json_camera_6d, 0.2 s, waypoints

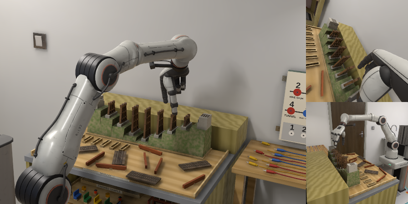R 68 10 1708, 5 94 34, -23 -32 92, 79, tips 21 -2 177, 21 135 178, 9 61 105, -14 57 94, -30 56 84. Base. Camera 1597, 3 -95 -30
{"arm": {"position": [0.068, 0.010, 1.708], "rotation": [-0.972, 0.125, -0.199, -0.229, -0.318, 0.920], "gripper": 0.079, "thumb": [0.021, -0.002, 0.177], "index": [0.021, 0.135, 0.178], "middle": [0.009, 0.061, 0.105], "ring": [-0.014, 0.057, 0.094], "little": [-0.030, 0.056, 0.084]}, "base": [0.000, 0.000, 0.000]}

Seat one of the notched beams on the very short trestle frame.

{"arm": {"position": [0.049, 0.011, 1.704], "rotation": [-0.921, 0.184, -0.343, -0.386, -0.312, 0.868], "gripper": 0.090, "thumb": [0.021, -0.010, 0.176], "index": [0.021, 0.142, 0.178], "middle": [0.009, 0.061, 0.105], "ring": [-0.014, 0.057, 0.094], "little": [-0.030, 0.056, 0.084]}, "base": [0.000, 0.000, 0.000]}
